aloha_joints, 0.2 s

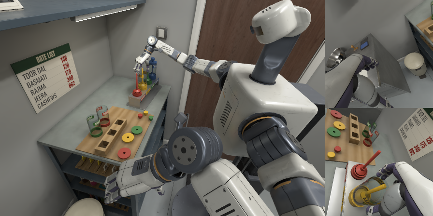R joints 52 62 -21 54 89 -92 -65, 551 -574 1075, 0 0 -100, 68 73 0, 74, tips 15 2 124, 24 91 125, 6 92 126, -10 40 66, -22 40 59. L joints 121 88 -97 139 -100 82 -127, 400 309 1185, 0 0 -100, -100 0 0, 96, tips 15 12 123, 21 -106 124, 4 -106 125, -13 -107 122, -28 -104 102. Torso joints 778. Base. Camera 350 499 1589, 2 -79 -61, -99 -9 7
[2.115, 1.531, -1.694, 2.435, -1.746, 1.429, -2.224, 1.00, 0.015, 0.012, 0.123, 0.021, -0.106, 0.124, 0.004, -0.106, 0.125, -0.013, -0.107, 0.122, -0.028, -0.104, 0.102, 0.915, 1.080, -0.361, 0.944, 1.556, -1.605, -1.131, 0.77, 0.015, 0.002, 0.124, 0.024, 0.091, 0.125, 0.006, 0.092, 0.126, -0.010, 0.040, 0.066, -0.022, 0.040, 0.059, 0.778, 0.000, 0.000, 0.000]

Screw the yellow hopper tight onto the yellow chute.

[2.117, 1.533, -1.693, 2.438, -1.745, 1.430, -2.224, 1.00, 0.015, 0.012, 0.123, 0.021, -0.106, 0.124, 0.004, -0.106, 0.125, -0.013, -0.107, 0.122, -0.028, -0.104, 0.102, 1.117, 0.986, -0.449, 0.699, 1.496, -1.801, -1.477, 0.67, 0.015, 0.007, 0.124, 0.024, 0.086, 0.125, 0.006, 0.087, 0.125, -0.010, 0.040, 0.066, -0.021, 0.039, 0.060, 0.778, 0.000, 0.000, 0.000]
